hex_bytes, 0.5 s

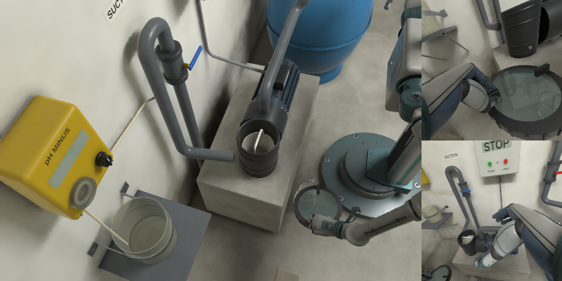R 453 863 1047, -41 68 -60, -85 -6 52, 93, tips 15 -10 122, 21 103 119, 4 105 123, -13 105 119, -28 101 98. L 260 1441 465, -3 93 36, 96 13 -26, 6, tips 14 -35 122, 20 -57 122, 3 -54 124, -13 -54 120, -27 -53 107. Camera 1975, -10 85 52, 99 12 0

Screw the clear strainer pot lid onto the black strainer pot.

801800801801800800000800800800800800800800800800800800800800800800A8E6683BF8E17F6711FFD800800800800800800800800800800800800800800800
